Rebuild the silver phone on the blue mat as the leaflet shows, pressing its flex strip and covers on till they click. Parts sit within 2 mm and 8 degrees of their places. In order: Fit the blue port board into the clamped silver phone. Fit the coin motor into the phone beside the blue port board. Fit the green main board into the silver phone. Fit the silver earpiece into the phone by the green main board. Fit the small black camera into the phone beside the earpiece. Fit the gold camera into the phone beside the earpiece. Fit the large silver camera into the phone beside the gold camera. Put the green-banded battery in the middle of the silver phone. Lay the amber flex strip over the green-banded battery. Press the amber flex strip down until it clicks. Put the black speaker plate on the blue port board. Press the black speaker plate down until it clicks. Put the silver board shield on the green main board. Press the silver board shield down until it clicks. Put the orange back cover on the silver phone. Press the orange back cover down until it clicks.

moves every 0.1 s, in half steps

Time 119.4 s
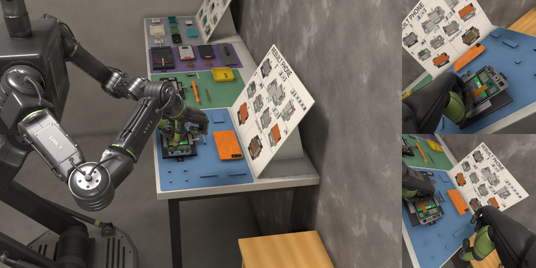C534 R489677509499600500578501562024t517519607i517574608m506543574r490541566l478540559e436654430 L472707553501600500401501487000t517460605i519450606m507456563r490457557l478458552e415686614

L498486503i501505499
L498490503
L497496501
L497502501i501505497
L497504501
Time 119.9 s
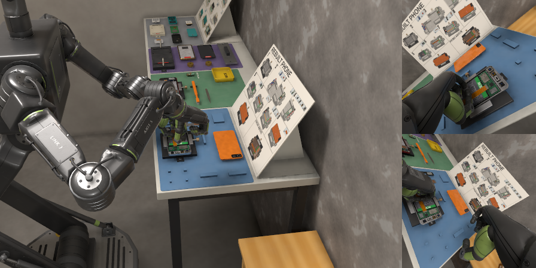C534 R489677509500600500578500562024t517519607i517574608m506543574r490541566l478540559e436654430 L472707553500600501401500487000t517460606i521450607m507456563r490457556l478458551e415686614

Lm500499500
hold
Lt501496498i499503498m500499499r499500498l500500499
Lt501499499i499501499m500500501r499500500l500501500
L499496502m500501503r500501502l501501502
L499490502t501499499i500501499m499501504r500501504l501501503
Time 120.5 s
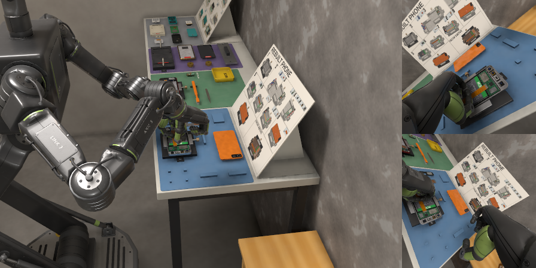C534 R489677509499600500578501562024t517519607i517574608m506543574r490541566l478540559e436654430 L472707553500600501401500487000t517460606i520449607m507455564r490457556l478459551e415686614

L498484503t500499499r500501502l501500501
L501478510500508500500t500502500i499496500m500501503r500500502l500500502
L504476519500518500500t500509501i499489501m500501505r500500502
L509472530498528499500t500513501i498484501m500499505r500503504l501502506
L512472537498534499500t500512502m500499504r500502504l501502505
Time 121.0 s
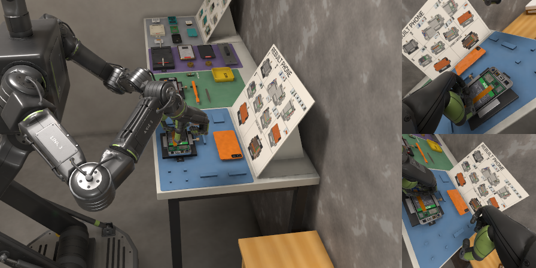C534 R489677509499600500578501562024t517519607i517574608m506543574r490541566l478540559e436654430 L474701556501600500400501500005t517468607i518440608m506456570r490458561l478460555e416683619

L512478539500536500500t500506500m500500504r500502504
L512488537500536500500l500500502
L512496537500536500500r500500502e487472556
L512498537500536500500
L512498537498536499500r500499501
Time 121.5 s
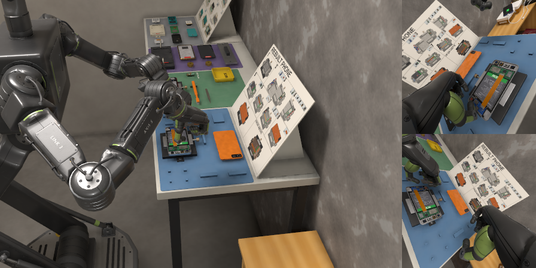C534 R489677509499600500578500562024t517519607i517574608m506543574r490541566l478540559e436654430 L477699567500600500406500534015t517474607i517433608m506456574r490460565l479461559e413676634

L511498538498536499500
R497498501 L511498538500536500500
L513498538500538500500
L513498538500538500500
L512498537500536500500
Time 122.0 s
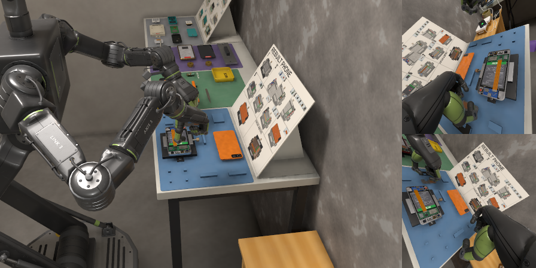C534 R489677509500600500578501562024t517519607i517574608m506543574r490541566l478540559e436654430 L481699577500600500424500565015t517474607i517433608m506456574r490460566l479461559e410669643

L512498537500536500500
L512498537500536500500
L510498535500536500500
L510500535500538500500
L510500535500538500500
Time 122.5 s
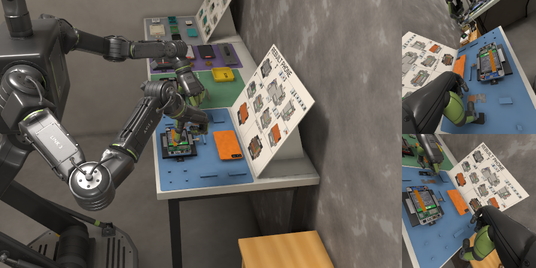C534 R489677509500600500578501562024t517519607i517574608m506543574r490541566l478540559e436654430 L484699587500600499450501587015t517474607i517433608m506456574r490460566l479461559e411664646

L511504534500536500500
L511518534501536498500
L511530534501534498500
L507530529500528500500
L506524521500520500500
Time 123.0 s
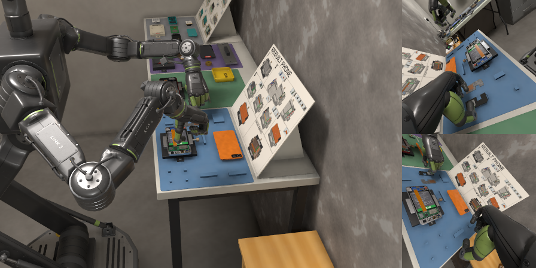C534 R489677509499600500578501562024t517519607i517574608m506543574r490541566l478540559e436654430 L488704596500600498480501598015t517474607i517433608m506456574r490460566l479461559e416663643

L502514511503512499500
hold
hold
L497498501500500500500
hold
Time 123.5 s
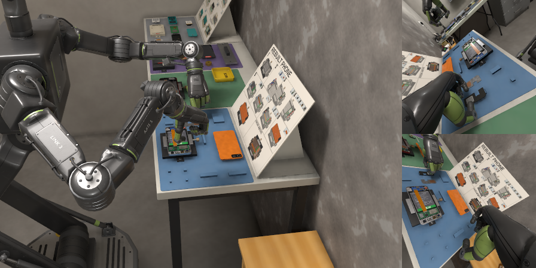C534 R489677509500600500578501562024t517519607i517574608m506543574r490541566l478540559e436654430 L488706597500600499486500599015t517474607i517433608m506456574r490460566l479461559e417663642

hold
hold
L498498499
hold
L499498497
hold
L498498499
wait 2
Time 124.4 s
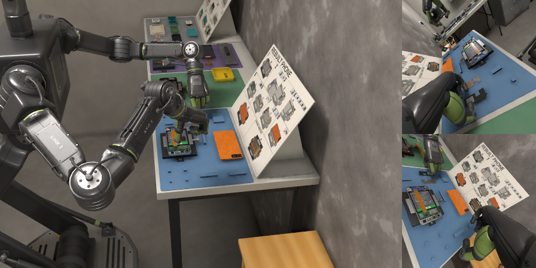C534 R489677509499600500578501562024t517519607i517574608m506543574r490541566l478540559e436654430 L489707597500600499486500599015t517474607i517433608m506456574r490460566l479461559e417663641

L497512498500504500500
L498524496500506500500
L499524497
L500518500
L498510499
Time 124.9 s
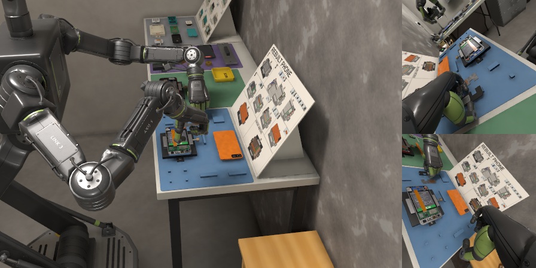C534 R489677509499600500578501562024t517519607i517574608m506543574r490541566l478540559e436654430 L489712596499600499488501599015t517474607i517433608m506456574r490460566l479461559e417665640

L498502499
hold
Lt500495500i500505500
hold
L497498501i500505500
Lt500501499i500501499
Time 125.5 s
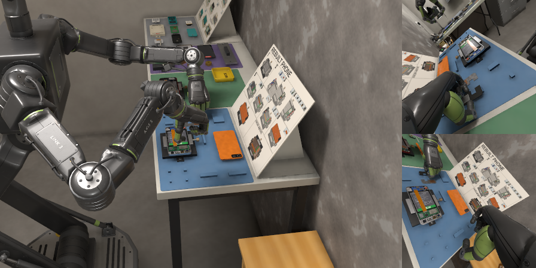C534 R489677509499600500578501562024t517519607i517574608m506543574r490541566l478540559e436654430 L489712596500600499488501599011t517471607i517435609m506456574r490460566l479461559e417665640

Lt501498498i501504498m500500499r500500499l500500499
Lt501496497i501506496m500500497r500500497l500500497
Lt501494497i501506497l501500497
Lt500493497i501507497m500500497r500500497
Lm500500497r500500497l501499498
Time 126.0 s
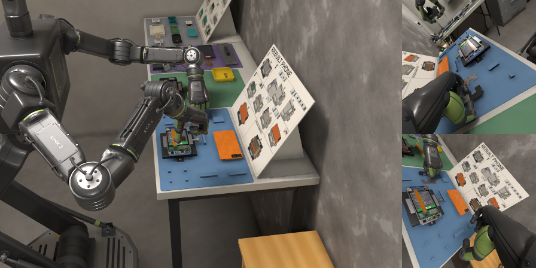C534 R489677509499600500578501562024t517519607i517574608m506543574r490541566l478540559e436654430 L489712596500600499488501599011t518471606i518436608m506456571r490460563l479461557e417665640

Lm500500497l501500498
Lt500494498m500500497r500500497l500500498
Lm500500497r500500497l500500498
L498494499
L498486499m500500497r500499497l500499498
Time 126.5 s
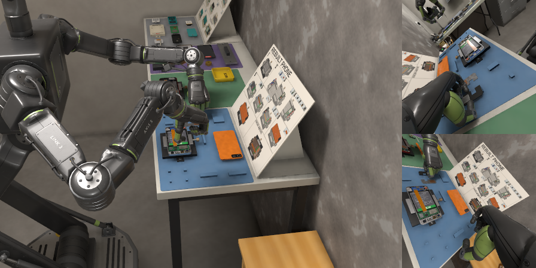C534 R489677509499600500578501562024t517519607i517574608m506543574r490541566l478540559e436654430 L488712596499600499488500599011t518471607i518436608m506456566r490460559l479460554e417665640

L494468494
L489450483498500499500
L479442462m500499498r500499499l500499499
L469446441500498500500
L463466422
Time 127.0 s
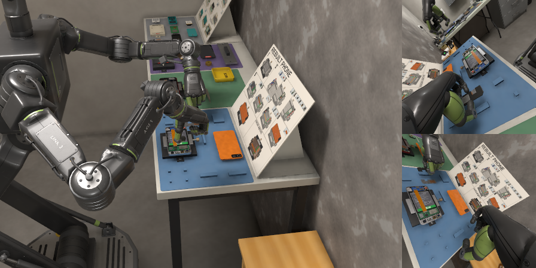C534 R489677509499600500578501562024t517519607i517574608m506543574r490541566l478540559e436654430 L485700588500600499488501599011t518471607i518436608m506455563r490458557l478459552e417663641

L458488412500498500500t500493497r499499499
L454500410
L459506417497498501500
L472522445
L485536476500500500500
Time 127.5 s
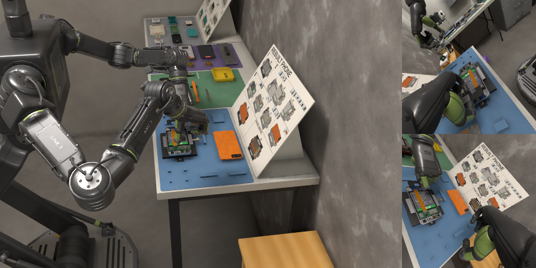C534 R489677509499600500578501562024t517519607i517574608m506543574r490541566l478540559e436654430 L475701567500600499486501599011t517471607i518436608m506455563r490458556l478458551e417669637

L494526494
L498510499e499498502
hold
hold
L499498502
hold
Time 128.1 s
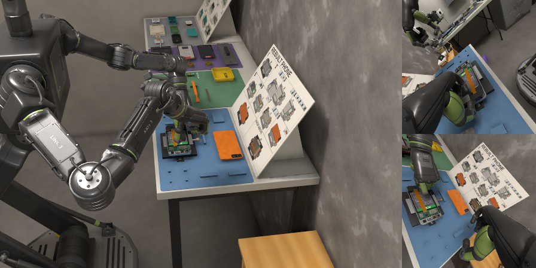C534 R489677509499600500578501562024t517519607i517574608m506543574r490541566l478540559e436654430 L474705566500600499486501599011t517471607i518436608m506455563r490458556l478458551e417669637

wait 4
L498498503
hold
L497498501
hold
hold
L497502501
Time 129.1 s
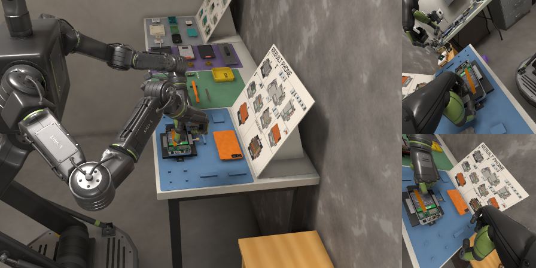C534 R489677509499600500578501562024t517519607i517574608m506543574r490541566l478540559e436654430 L474705566500600499486501599011t517471607i518436608m506455563r490458556l478458551e416669637

L496504502
L496506502
L497504501t500495497i501505498
Lt500498499i500502499
Lt500501500i500499500
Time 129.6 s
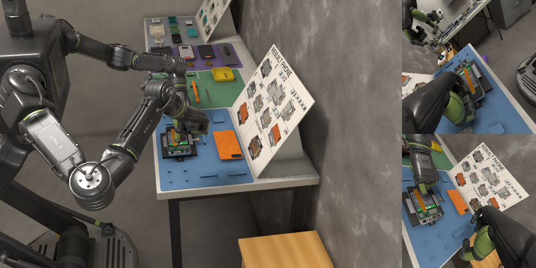C534 R489677509499600500578501562024t517519607i517574608m506543574r490541566l478540559e436654430 L474707566500600499486501599011t517471607i518436608m506455563r490458556l478458551e416670637

Lt500503500i500497500
hold
Lm500501503r500501502l500501502
Lm500501507r500501504l501503503
L499490502m500502507r501503505l501502505
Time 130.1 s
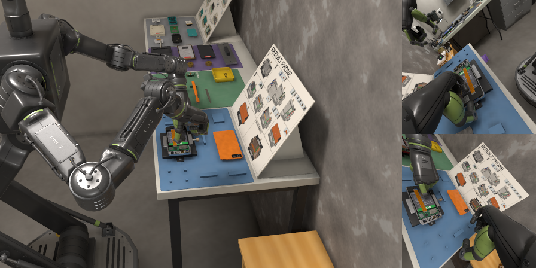C534 R489677509499600500578501562024t517519607i517574608m506543574r490541566l478540559e436654430 L474707566500600499486501599015t517474607i518433608m506456566r490459558l478460553e416670637

L499482502500496500500t499505500i499494500m500501507r500501506
L499486502500480500500t499506500i499493499m500500505
L499494502500462500500r500499503l500500502
L497498501500442500500m500499502r500500502
L497498501500426500500i500499500r500500502l500500502
